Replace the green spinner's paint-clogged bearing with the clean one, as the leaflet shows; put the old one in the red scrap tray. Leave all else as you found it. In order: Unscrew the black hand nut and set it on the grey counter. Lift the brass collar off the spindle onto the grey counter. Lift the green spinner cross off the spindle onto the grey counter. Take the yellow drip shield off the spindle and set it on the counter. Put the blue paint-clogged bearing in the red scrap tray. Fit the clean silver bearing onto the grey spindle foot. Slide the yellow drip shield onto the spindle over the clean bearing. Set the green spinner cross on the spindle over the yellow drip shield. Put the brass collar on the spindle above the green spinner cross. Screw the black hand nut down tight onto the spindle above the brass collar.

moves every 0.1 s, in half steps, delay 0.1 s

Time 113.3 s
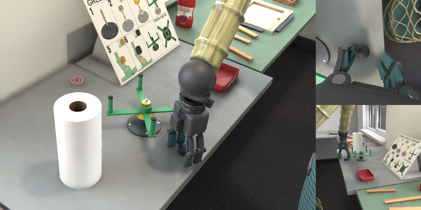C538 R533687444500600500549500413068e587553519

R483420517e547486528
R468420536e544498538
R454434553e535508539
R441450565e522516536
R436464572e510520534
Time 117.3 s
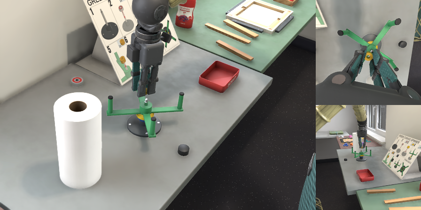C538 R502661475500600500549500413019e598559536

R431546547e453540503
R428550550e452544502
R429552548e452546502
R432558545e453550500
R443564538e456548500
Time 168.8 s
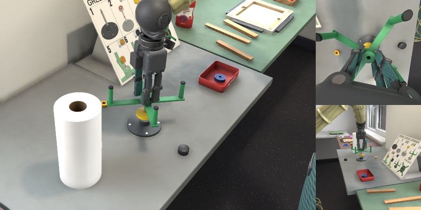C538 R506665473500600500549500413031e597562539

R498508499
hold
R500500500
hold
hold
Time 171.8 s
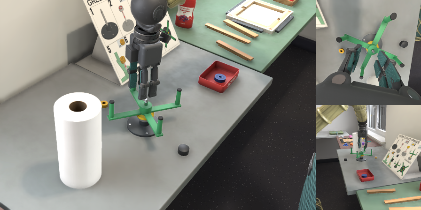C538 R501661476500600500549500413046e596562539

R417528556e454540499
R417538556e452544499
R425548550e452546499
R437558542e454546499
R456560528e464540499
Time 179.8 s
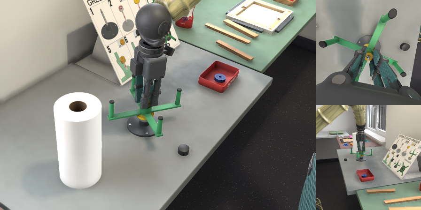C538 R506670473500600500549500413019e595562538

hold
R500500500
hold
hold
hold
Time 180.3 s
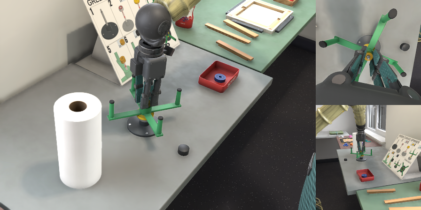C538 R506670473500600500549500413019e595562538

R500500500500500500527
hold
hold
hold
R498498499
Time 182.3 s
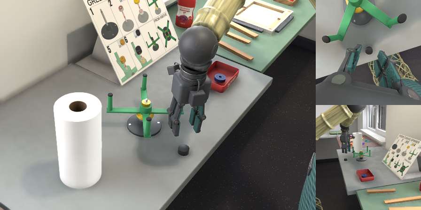C538 R532672449500600500593500538046e593572545

R507536495500470500500
R501520498500486500500
R500510500
R500504500
hold
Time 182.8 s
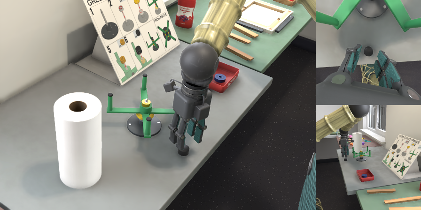C538 R533679448500600500583500556046e588578546

hold
hold
hold
R498512499
R497526500
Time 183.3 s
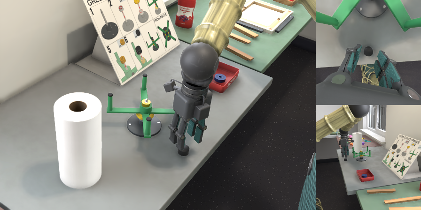C538 R533680448500600500583500556046e588578546

R499536502
R500536500
R500530500e487518503
R500520500
R500510500
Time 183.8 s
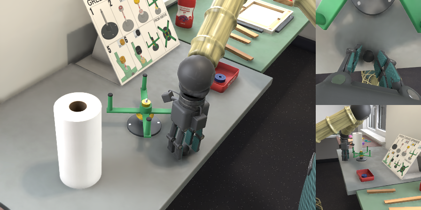C538 R533688448500600500583500556046e585581545

R501502498
hold
hold
hold
R500500500500500500478
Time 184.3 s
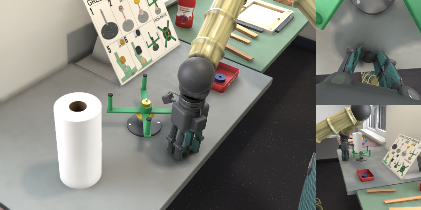C538 R533689448500600500583500556046e584582545

hold
hold
hold
R500500500500500500493
hold
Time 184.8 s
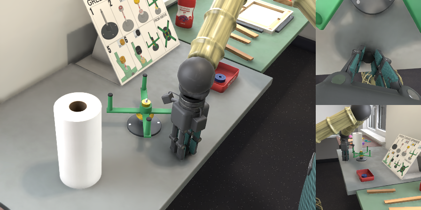C538 R533689448500600500583500556028e584582546

R501492498
R501478498
R495458503500488500500
R485436511500464500500e526494516
R473428527500444500500e528508526
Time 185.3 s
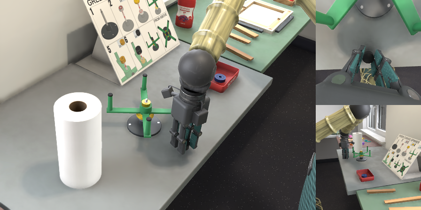C538 R533684448499600500581500559028e587580546

R459434541500430500500e524518527
R448442551501422498500e518524528
R441450555501418498500e511530525
R436458559500418500500e508530522
R435462560500420500500e503528518
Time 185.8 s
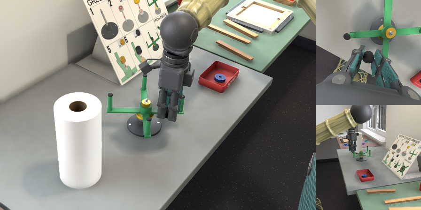C538 R519666461500600500521500598028e593585553

R440470557502428501500e499528514
R453490544502446501500
R467508530502464501500
R484518513
R496516502
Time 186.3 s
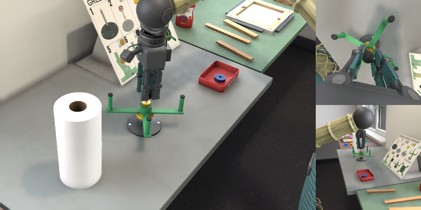C538 R506662473500600500470500596028e592592557

R501508498
hold
R500500500
hold
hold
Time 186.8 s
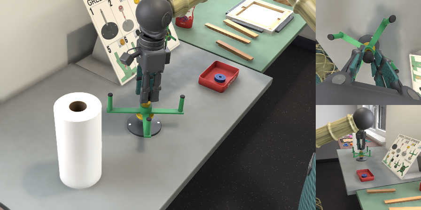C538 R506664473500600500470500596028e592593557

hold
hold
R500500497
R498504499
R498508499
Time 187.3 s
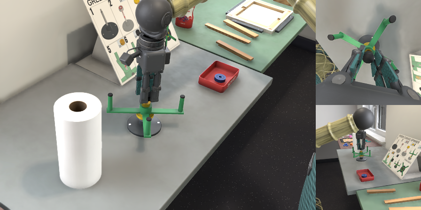C538 R506664473500600500470500596028e591593557

R500510500
R501510498
R500512500
R500510500
R500508500
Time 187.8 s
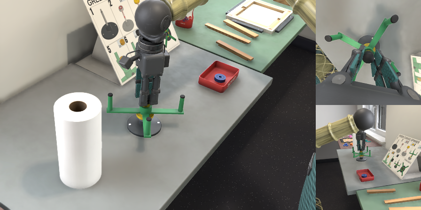C538 R506666473500600500470500596028e591594557

hold
R500500500
hold
hold
hold
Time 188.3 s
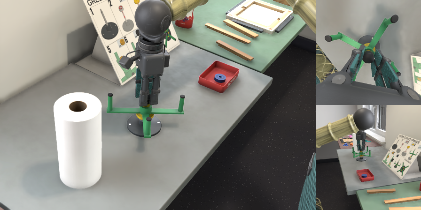C538 R506666473500600500470500596028e591593557

hold
hold
R502500501500544500500
R502500501500588500500e506474492
R500500500500604500500
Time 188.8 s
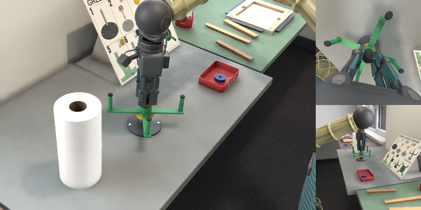C538 R506666473500600500492500600028e591592556

R500500500500606500500e506468487
R501500498500606500500
R501500498500606500500e507466485
R501500498500604500500
R501500498500604500500e505464481
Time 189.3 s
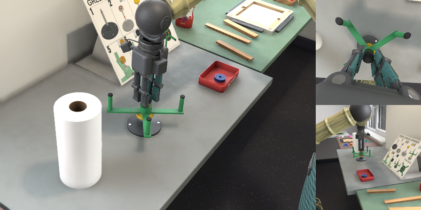C538 R506667473500600500579500561028e593583552

R501500498500606500500
R500500500500606500500e506460477
R498500499500606500500
R498500499500608500500e504456470
R498500499500610500500
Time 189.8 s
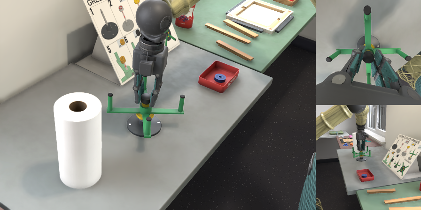C538 R506667473500600500594500466028e595572546

R498500499500610500500e503454461
R498500499501612498500
R497500500498612499500e502450453
R497500500498610499500e502452450
R497500500498610499500e502450444
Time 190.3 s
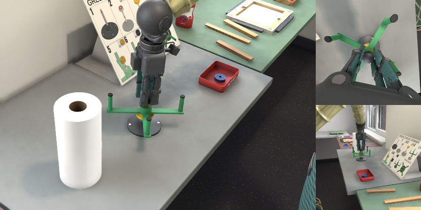C538 R506667473500600500518500402028e597558535

R497500500498610499500e503450440
R497500500500612500500e501450436
R497500500500612500500
R496500502500612500500e501450423
R496500502500610500500
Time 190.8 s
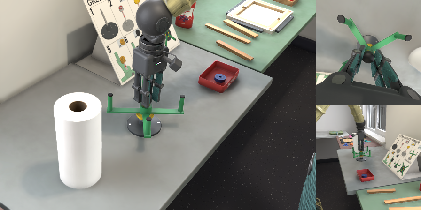C538 R506667473500600500424500435028e597544518

R497500503500610500500e499456413
R497500503500610500500
R497500503500610500500e496462404
R497500503500612500500e493468401
R497500503500610500500e493474398
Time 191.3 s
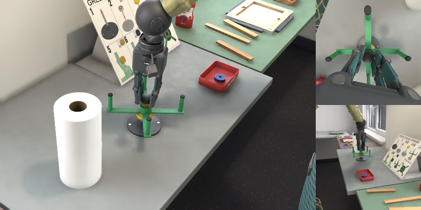C538 R506667473500600499406500533028e597533494

R497500503503586500500e494484420
R497500503503542500500
hold
hold
R500500500500500500500
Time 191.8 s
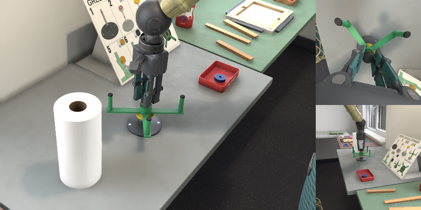C538 R506667473500600500433500574028e596529479

hold
hold
hold
R499500502500452500513
R499500502500404500500e507520586
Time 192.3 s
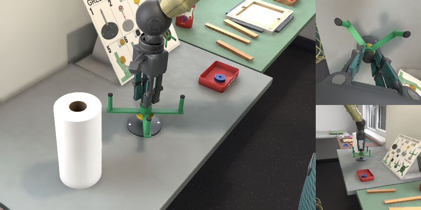C538 R506667473500600500430500572028e597529479

R500500503500388500500e507528604
R500500500502388501500
R500498497500390500500e504538596
R500500497500390500500
R500502503500390500500e502548592
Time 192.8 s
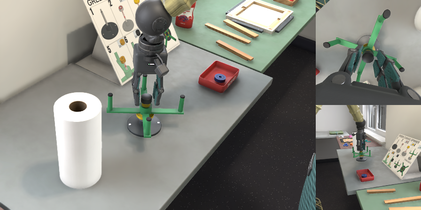C538 R506667473500600500403500476041e598536503

R501500498500390500500
R500500497500390500500e498554581
R500500500500390500500
R500500500500390500500e495556569
R501500498500390500500
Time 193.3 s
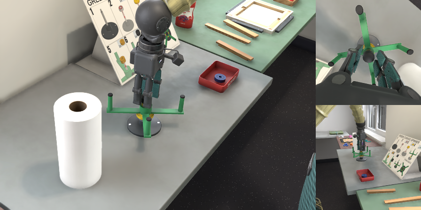C538 R506667473500600500472500404041e597550526

R500502500500390500500e496556556
R500502500500390500500
R500500500500388500500e493554546
R500498497500388500500
R500500497500390500500e492550538
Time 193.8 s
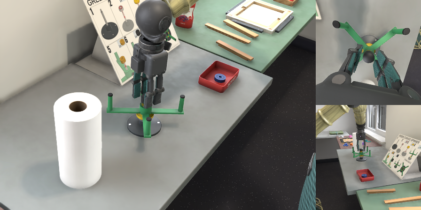C538 R506667473500600500569500428041e596565541

R500500500500390500500
R500502500500392500500e493546531
R501500498500394500500
R500500500500394500500e494542523
R500500500500394500500
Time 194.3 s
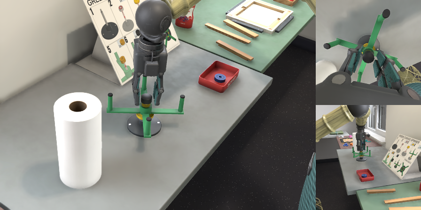C538 R506667473500600500598500521041e594577549

R500502500500396500500e493542521
R500500497500396500500
R500500497500394500500e493538518
R501500498500394500500
R500500500500396500500e496534515
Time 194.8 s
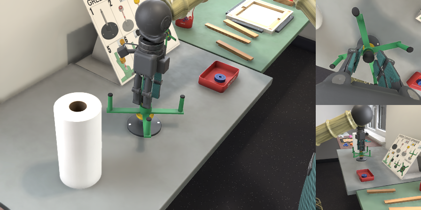C538 R506666473500600500536500593041e592587554

R500500500500396500500
R500500500500418500500e495526509
R500500500500460500500
hold
hold
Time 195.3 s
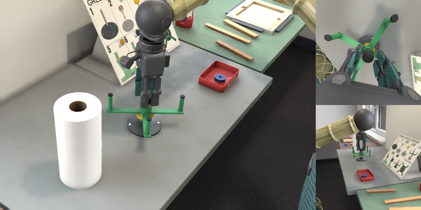C538 R506667473500600500470500595041e591594557

R500500497500500500483
hold
hold
R500500500500500500492
hold
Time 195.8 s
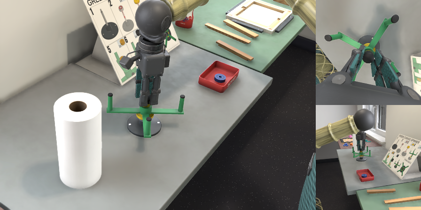C538 R506667473500600500470500595028e591594557

hold
R500500500500508500504
R500500500500546500500
R500500500500584500500e505476491
R500500500500602500500
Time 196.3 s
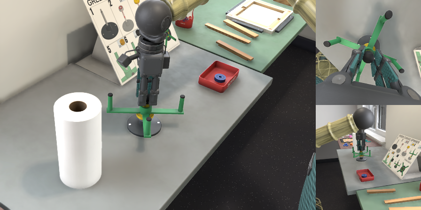C538 R506667473500600500492500600028e591593557

R500500500500606500500e505470488
R500500500500606500500
R500500500498604499500e504468485
R500500500500604500500e506468484
R500500500500606500500
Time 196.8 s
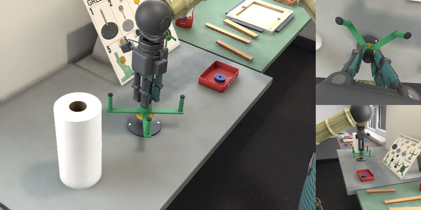C538 R506667473500600500579500561028e593584553

R500500500500606500500e505462478
R498500499500606500500
R498500499500606500500e505460475
R498500499500608500500
R498500499500610500500e505456468
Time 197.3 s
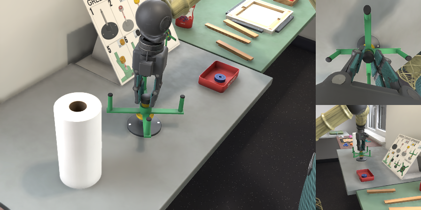C538 R506667473500600500594500466028e594573547

R498500499500612500500
R498500499500610500500e505452460
R498500499500610500500
R497500500500612500500e502450453
R497500500500612500500
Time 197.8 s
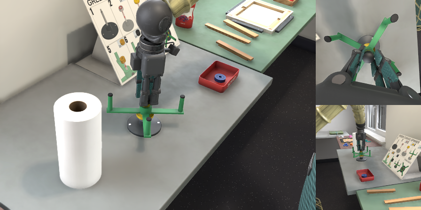C538 R506667473500600500518500402028e596560537

R497500500498610499500e503448443
R497500500498610499500e502450437
R497500500500610500500e503450433
R497500500500610500500
R497500500500612500500e501450420
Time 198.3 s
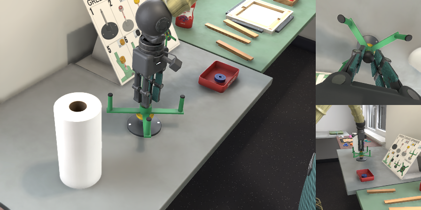C538 R506667473500600500424500435028e597546520

R497500500500612500500
R499498502500610500500e498456411
R499498502500610500500e497462407
R499498502500610500500e495466402
R499498502501610498500e493472398
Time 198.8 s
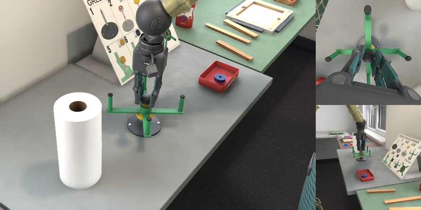C538 R506667473500600499406500533028e598534497

R499498502501586498500
R499498502501542498500
hold
hold
R500500500500500500500
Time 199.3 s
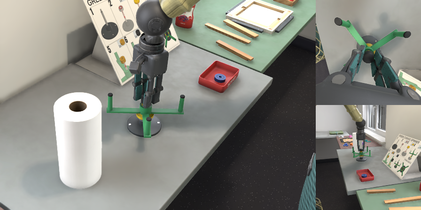C538 R506667473500600499433500574028e597530481

hold
hold
hold
R500500500500500500500
hold
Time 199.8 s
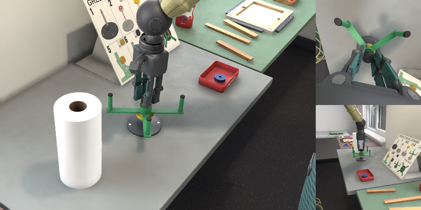C538 R506667473499600499434500575028e597529481

hold
hold
R500500500500490500513
R500500500501450498500
R499498502501410498500e504520581
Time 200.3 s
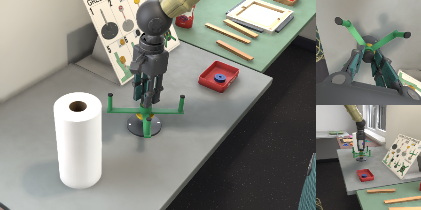C538 R506667473500600500429500570036e597530481

R499498502500392500500
R500500500500388500500e507536602
R501500498500388500500
R500500500500390500500e503544593
R500500500500390500500
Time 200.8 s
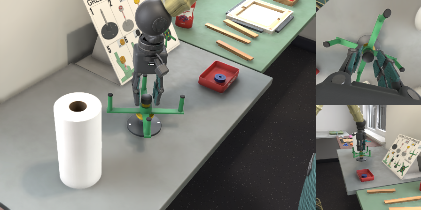C538 R506667473500600500403500476041e598537505

R501500498500390500500e498550584
R500500497500390500500
R500502500500390500500e497556573
R500500500500390500500
R500500500500390500500e496556561
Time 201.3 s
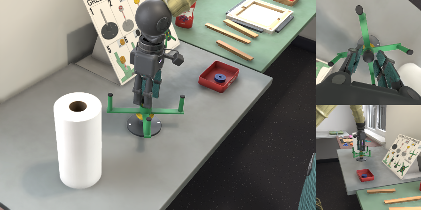C538 R506667473500600500472500404041e597551527

R501500498500390500500
R501502498500390500500e495554550
R498500499500390500500
R498500499498390499500e493552541
R501500498498390499500
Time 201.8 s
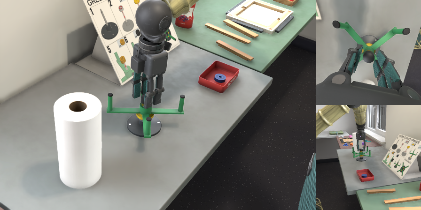C538 R506667473500600500569500427041e596565541

R500500500500390500500e495548535
R500500500500392500500
R500502500500394500500e494544526
R500500497499394502500
R501500498499394502500e495540522
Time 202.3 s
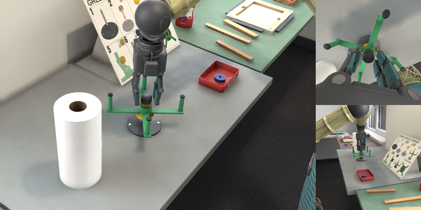C538 R506667473500600500598500521041e594578550

R500500500500396500500
R500500500500394500500e493538518
R500500497500394500500
R501502498500396500500e493538515
R500500500500396500500
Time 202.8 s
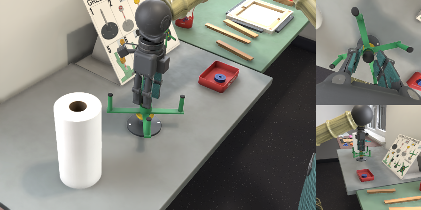C538 R506667473500600500536500593041e592588555

R500500500500394500500e494534513
R498498499500418500500
R498500499500460500500
hold
hold
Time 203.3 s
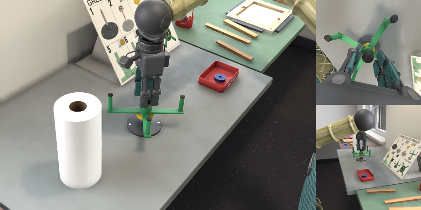C538 R506667473500600500470500595041e591595557

hold
R501500498500500500483
hold
hold
R500500500500500500492
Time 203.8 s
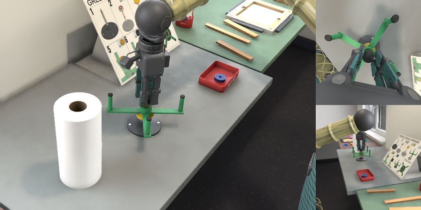C538 R506667473500600500470500595028e591595557

R500500500500524500500
R500500500500566500500e504484495
R500500500500596500500
R500500500500606500500e505472488
R500500500500606500500
